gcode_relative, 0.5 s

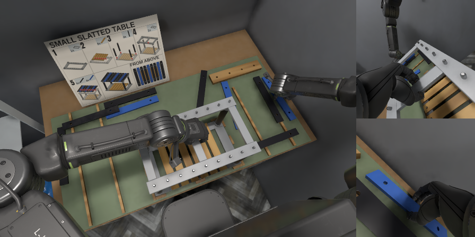R 467 -502 30, 0 0 -100, 4 -100 0, 24, tips 12 21 104, 20 57 105, 5 57 105, -8 36 47, -18 35 43. L 359 -22 229, 0 -1 -100, -1 100 -1, 19, tips 13 -23 104, 21 -55 106, 6 -55 105, -8 -36 47, -18 -35 43. Base. Camera 212 102 847, 35 -15 -92, -35 -94 2

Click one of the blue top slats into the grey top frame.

T1 G91 G1 X0.0 Y0.0 Z0.0 A0.0 B0.0 C0.0 S9.1
T2 G91 G1 X-0.3 Y0.3 Z-6.3 A0.0 B0.0 C0.0 S3.9
